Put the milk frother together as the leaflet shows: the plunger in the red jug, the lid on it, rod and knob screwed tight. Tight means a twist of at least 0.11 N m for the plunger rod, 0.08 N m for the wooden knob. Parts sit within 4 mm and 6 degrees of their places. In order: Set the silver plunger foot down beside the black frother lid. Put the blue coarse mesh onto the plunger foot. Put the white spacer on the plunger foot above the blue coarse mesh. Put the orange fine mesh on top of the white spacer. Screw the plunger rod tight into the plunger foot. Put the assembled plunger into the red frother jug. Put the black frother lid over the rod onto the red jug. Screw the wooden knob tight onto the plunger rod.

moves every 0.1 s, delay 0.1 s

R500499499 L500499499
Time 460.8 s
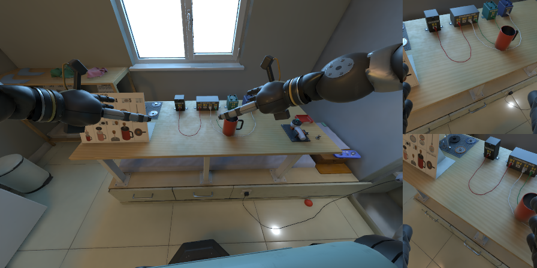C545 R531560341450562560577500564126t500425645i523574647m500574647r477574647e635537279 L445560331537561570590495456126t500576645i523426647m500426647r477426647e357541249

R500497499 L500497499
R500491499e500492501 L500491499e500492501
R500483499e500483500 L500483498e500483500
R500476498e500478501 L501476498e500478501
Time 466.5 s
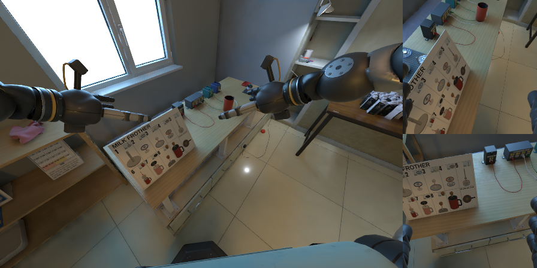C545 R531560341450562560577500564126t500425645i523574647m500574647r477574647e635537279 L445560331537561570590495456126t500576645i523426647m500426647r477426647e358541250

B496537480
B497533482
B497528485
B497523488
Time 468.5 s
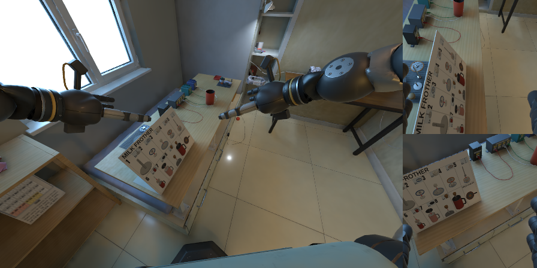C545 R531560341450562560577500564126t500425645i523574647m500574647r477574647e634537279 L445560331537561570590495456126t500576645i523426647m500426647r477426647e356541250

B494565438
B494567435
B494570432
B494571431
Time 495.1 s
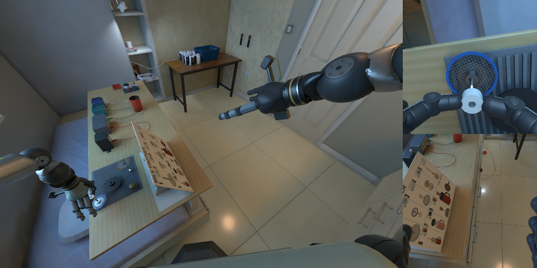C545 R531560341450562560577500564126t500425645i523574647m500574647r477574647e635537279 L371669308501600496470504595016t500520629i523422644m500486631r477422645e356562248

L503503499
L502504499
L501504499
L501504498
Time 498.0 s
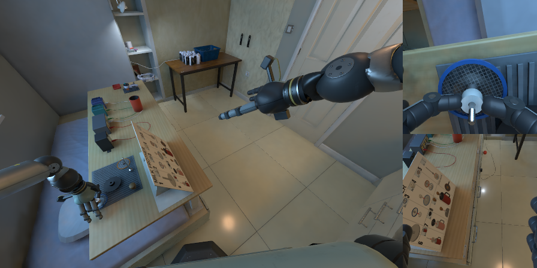C545 R531560341450562560577500564126t500425645i523574647m500574647r477574647e635537279 L372680308502600496470504595016t500520628i523422644m500486631r477422645e358566251

Lm500499500
Lt500501500
L501490499t500501500m500499500
L501476499t500502500i500497499m500497500r500497499
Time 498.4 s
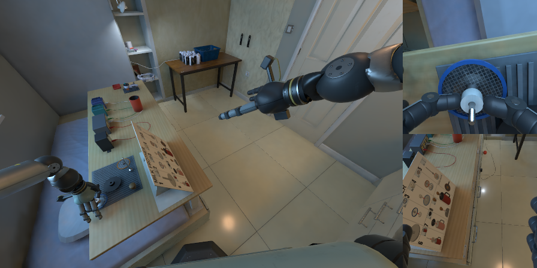C545 R531560341450562560577500564126t500425645i523574647m500574647r477574647e635537279 L372679308501600496470504595019t500522629i523422644m500484631r477422645e358566251

L501462499500499500500t500506500i500492496m500492499r500492496
L501452499t500505500i500487493m500493499r500486492
L501448499t500502500i500486492m500496499r500484490
L501449501500499499500t500499500i500488492m500499500r500487491
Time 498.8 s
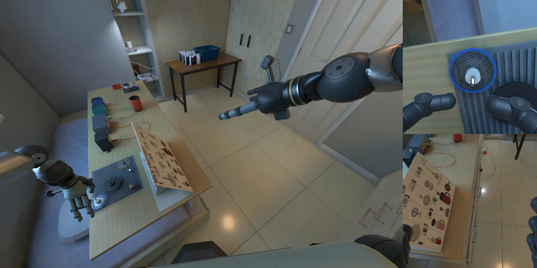C545 R531560341450562560577500564126t500425645i523574647m500574647r477574647e635537279 L372662308500600497470503595030t500526628i523412640m500478630r477412640e356561246

L502457507500494499500i500490493r500490492
L502465514500489500500i500492494r500493494e501491512
L504471519499486501500e503485521
L505479531499477501500i500498498r500497498e507481532
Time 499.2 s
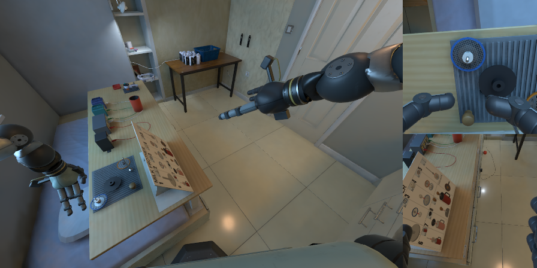C545 R531560341450562560577500564126t500425645i523574647m500574647r477574647e635537279 L373645313501600497459503591029t500525628i523399631m500477630r477400631e356557245

L506487543500468501500i500499499e513480543
L507493549500464501500e518480549
L507496551501463502500e523477550
L507498551501462502500e527483550
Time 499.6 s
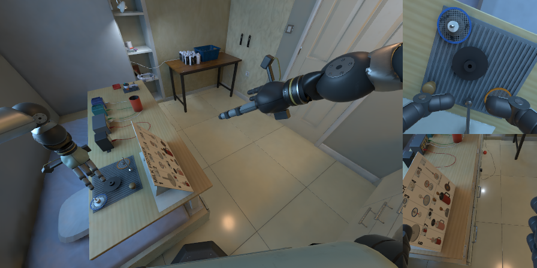C545 R531560341450562560577500564126t500425645i523574647m500574647r477574647e635537279 L375640331501600497422503562029t500525628i523398629m500477630r477397629e361548262

L506498549501463501500e529495547
L507503548502464501500e531505545
L507508548502464501500
L506521538501471500500
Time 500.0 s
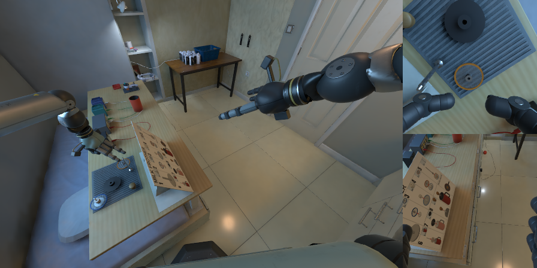C545 R531560341450562560577500564126t500425645i523574647m500574647r477574647e635537278 L378641354500600498401500511029t500525628i523398629m500477630r477397629e373545282

L504536528501479500500
L502546515501488501500
L500549505501496501500
L499547499
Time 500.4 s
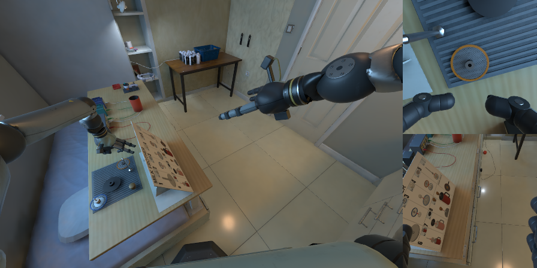C545 R531560341450562560577500564126t500425645i523574647m500574647r477574647e635536278 L379657364500600498401500483029t500525628i523398629m500477630r477397629e386555296

L499543498501500500500
L500533498
L500522499
L500511499
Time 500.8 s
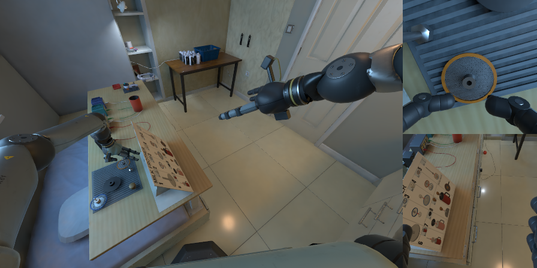C545 R531560341450562560577500564126t500425645i523574647m500574647r477574647e635537278 L379674364500600499402500483029t500525628i523398629m500477630r477397629e392568299

hold
hold
hold
hold
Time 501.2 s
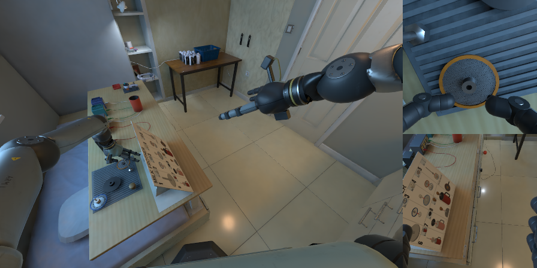C545 R531560341450562560577500564126t500425645i523574647m500574647r477574647e635537278 L379676364500600499401500483029t500525628i523398629m500477630r477397629e394570300

hold
L501509498
L502518497501500501500
L502517497
L501510499501500500500
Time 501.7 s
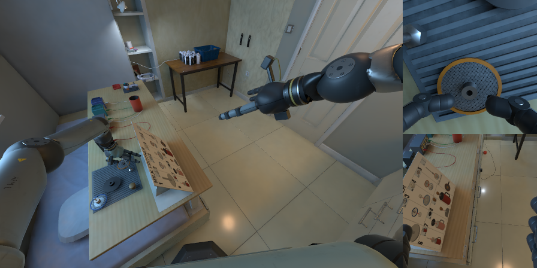C545 R531560341450562560577500564126t500425645i523574647m500574647r477574647e635537278 L379681364499600499401499483029t500525628i523398629m500477630r477397629e395572300

L501505498
hold
L500499498
Lm500500501
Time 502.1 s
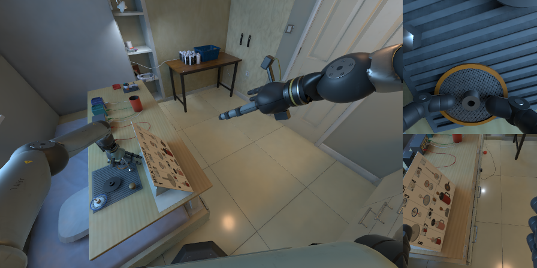C545 R531560341450562560577500564126t500425645i523574647m500574647r477574647e635537278 L380684364500600500401500483029t500525628i523398629m500478630r477397629e396575300

Lt500498501m500501501
L500500498t500495501m500504501
L500501498t500495500m500505500
Lt500496500m500505500
L500501498500501500500t500497500m500505500
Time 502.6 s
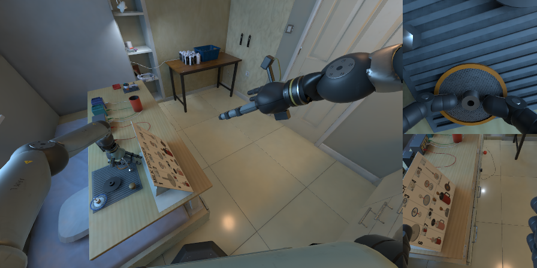C545 R531560341450562560577500564126t500425645i523574647m500574647r477574647e635537278 L380684364499600500401500483023t500521629i523398629m500481630r477397629e396575300

Lm500504500
L501501499500501500500t500497500m500504500
Lt500497500m500499500
L500501498500501500500t500496501
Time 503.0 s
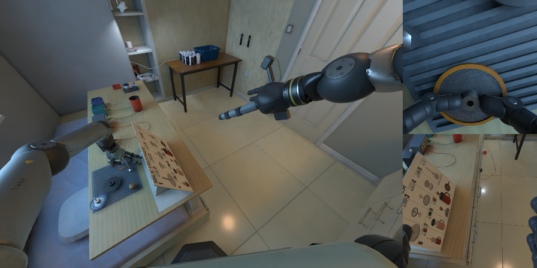C545 R531560341450562560577500564126t500425645i523574647m500574647r477574647e635537278 L380684365499600500401499484015t500518629i523398629m500485630r477397629e396575300

Lt500501500m500502500
L500499498t500500499i500503503m500506498r500502502
L497488496t500498498i500506505m500509496r500506505
L489476493500499500500i500506505m500508497r500508506
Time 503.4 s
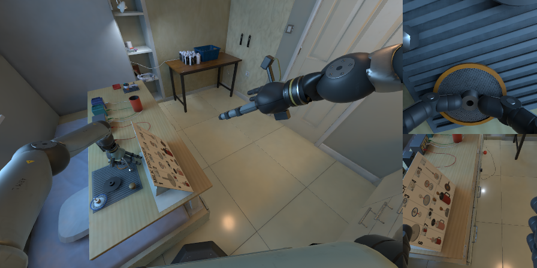C545 R531560341450562560577500564126t500425645i523574647m500574647r477574647e635537278 L379684364499600500401499485014t500517628i523398630m500486630r477398630e396575300

L474472488t500495498i500506505r500507505
L460475483500502499500i500506505r500506505
L453477480500503499500i500506505m500507497r500507504
L454478479500503500500t500495498i500506504r500507504
